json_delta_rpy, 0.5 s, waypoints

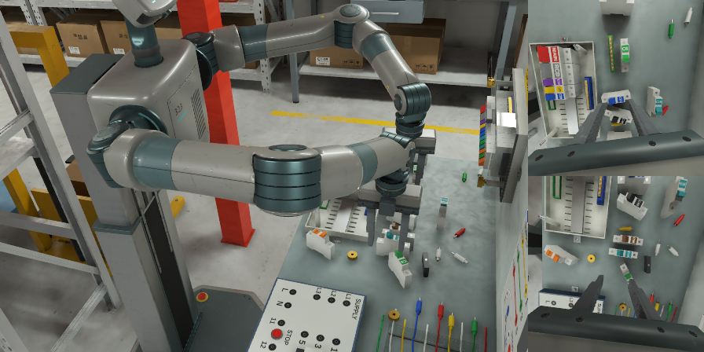R 618 -116 111, -1 1 -100, 99 -10 -1, 58. L 651 120 99, -1 0 -100, 100 3 -1, 58. Base. Camera 623 -989 977, -25 76 -61, 97 24 -9

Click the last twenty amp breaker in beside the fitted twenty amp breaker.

{"right": {"position": {"x": 0.0, "y": -0.1, "z": -0.1}}, "left": {"position": {"x": -0.5, "y": 0.8, "z": -38.7}, "rotation": {"roll": 0.0, "pitch": -0.2, "yaw": 0.0}}}
